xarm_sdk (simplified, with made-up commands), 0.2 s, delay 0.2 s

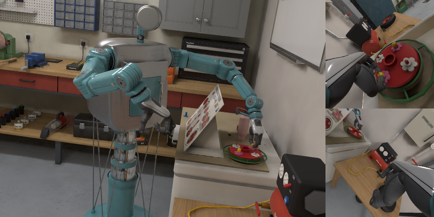R 601 -379 261, 0 0 -100, 61 79 0, 26, tips 16 18 107, 16 75 108, 6 44 74. L 583 328 52, 1 0 -100, -82 58 -1, 3, tips 18 -33 107, 18 -58 109, 7 -45 63. Base. Camera 1337 -1129 682, -66 69 -29, 70 71 10
right.set_servo_cartesian([600.7, -378.9, 261.1, 179.8, 0.1, 142.1])
right.set_gripper_position(231)
right.move_thumb(16.2, 18.5, 106.7)
right.move_index(16.2, 75.3, 107.9)
right.move_middle(6.5, 43.8, 73.8)
left.set_servo_cartesian([583.0, 327.8, 51.9, -179.7, 0.0, -125.3])
left.set_gripper_position(27)
left.move_thumb(18.2, -33.3, 107.3)
left.move_index(18.2, -57.9, 108.9)
left.move_middle(6.6, -44.8, 63.1)
base.move(0.0, 0.0, 0.0)

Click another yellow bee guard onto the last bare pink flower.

right.set_servo_cartesian([600.9, -378.9, 260.8, 179.8, 0.1, 142.1])
right.set_gripper_position(228)
right.move_thumb(16.1, 18.6, 106.7)
right.move_index(15.9, 75.4, 107.9)
right.move_middle(6.5, 43.8, 73.9)
left.set_servo_cartesian([581.5, 327.9, 49.9, -179.9, 0.0, -125.3])
left.set_gripper_position(51)
left.move_thumb(18.2, -31.0, 107.4)
left.move_index(18.1, -60.0, 109.1)
left.move_middle(6.6, -44.8, 63.0)
base.move(-0.1, 0.0, 0.0)
